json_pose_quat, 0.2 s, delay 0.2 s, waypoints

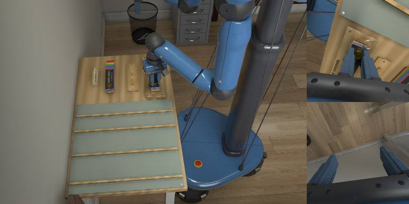R 448 -455 94, 0 0 -100, 0 100 0, 94. L 328 72 60, 0 0 -100, 93 37 0, 19. Base. Camera 260 1079 1121, 5 -64 -77, -100 -6 -1
{"right": {"position": [0.448, -0.455, 0.094], "rotation": [0.000, 0.000, -1.000, 0.000], "gripper": 0.094}, "left": {"position": [0.328, 0.072, 0.060], "rotation": [0.000, 0.562, 0.827, 0.000], "gripper": 0.019}, "base": [0.000, 0.000, 0.000]}

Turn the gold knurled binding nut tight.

{"right": {"position": [0.448, -0.455, 0.093]}, "left": {"position": [0.328, 0.072, 0.058], "rotation": [-0.001, 0.877, 0.481, 0.003], "gripper": 0.011}}
